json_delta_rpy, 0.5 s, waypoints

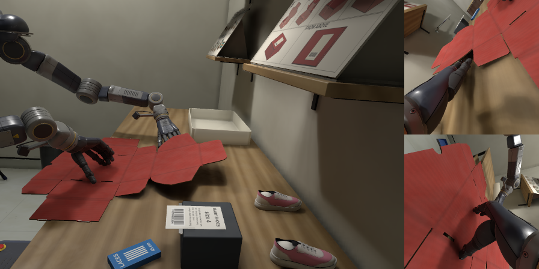R 465 -118 812, 54 1 -84, 4 100 4, 96, tips 11 -15 122, 18 105 124, 4 106 125, -13 107 122, -28 104 102. L 672 145 782, 26 -13 -96, -26 94 -20, 29, tips 55 -104 75, 27 -144 97, 5 -153 103, -18 -145 98, -39 -120 88. Base. Camera 690 -889 1193, 10 95 -30, 99 -8 9

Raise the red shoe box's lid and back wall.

{"right": {"position": {"x": 1.5, "y": -1.4, "z": -12.4}, "rotation": {"roll": -0.5, "pitch": 1.0, "yaw": 0.2}, "grip": 0.94, "thumb": {"thumb_x": 13.6, "thumb_y": 7.1, "thumb_z": 3.1}, "index": {"index_x": 8.6, "index_y": 0.9, "index_z": 0.1}, "middle": {"middle_x": -0.4, "middle_y": -0.3, "middle_z": 0.0}}, "left": {"position": {"x": 6.6, "y": -3.9, "z": 40.4}, "rotation": {"roll": 0.7, "pitch": -10.3, "yaw": -9.7}, "grip": 0.32, "thumb": {"thumb_x": 0.2, "thumb_y": -0.5, "thumb_z": -0.3}, "index": {"index_x": 0.3, "index_y": -1.4, "index_z": -2.3}, "middle": {"middle_x": -1.1, "middle_y": -1.4, "middle_z": -1.9}, "ring": {"ring_x": 0.1, "ring_y": 0.0, "ring_z": 0.0}, "little": {"little_x": 0.0, "little_y": -2.5, "little_z": -3.6}}, "base": {"forward": 0.1, "left": -0.1, "turn_left": 0.0}}
